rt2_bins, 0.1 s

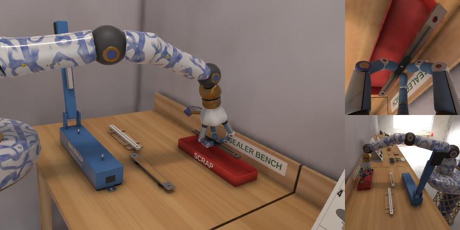R 762 -138 61, 29 -1 -96, 96 -1 29, 19, tips 0 -20 132, 13 10 131, -13 10 131. Base. Camera 57 -813 490, 57 75 -33, 81 -57 9

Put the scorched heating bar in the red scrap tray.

0 129 128 121 128 128 128 247 128 128 128 128 128 128 128 128 128 128 128 128
